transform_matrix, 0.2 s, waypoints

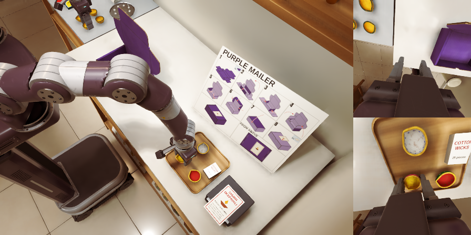R 388 -486 26, 0 1 -100, -1 -100 -1, 44. L 415 227 178, 0 0 -100, 0 -100 0, 44. Base. Camera 167 -734 917, 30 39 -87, 78 -62 -1
right matrix: 1.000 -0.008 -0.003 0.388 -0.008 -1.000 0.006 -0.486 -0.003 -0.006 -1.000 0.026; gripper: 0.044
left matrix: 1.000 0.002 0.000 0.415 0.002 -1.000 -0.002 0.227 0.000 0.002 -1.000 0.178; gripper: 0.044
base: 0.000 0.000 0.000

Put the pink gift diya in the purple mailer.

right matrix: 1.000 -0.009 -0.005 0.388 -0.009 -1.000 0.005 -0.486 -0.005 -0.005 -1.000 0.030; gripper: 0.041
left matrix: 1.000 0.002 0.001 0.416 0.002 -1.000 -0.003 0.227 0.001 0.003 -1.000 0.177
base: 0.001 0.000 0.000
